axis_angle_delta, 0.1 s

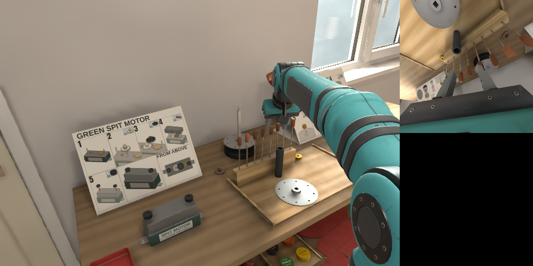R 587 -211 226, 40 -13 -91, 31 95 0, 49. Base. Camera -115 296 651, 85 -27 -46, -34 -94 -8

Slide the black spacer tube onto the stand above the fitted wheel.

position: -2.7 -1.2 -4.1; rotation: 0.14 0.52 0.84 4.7
base: 0.0 0.0 0.0
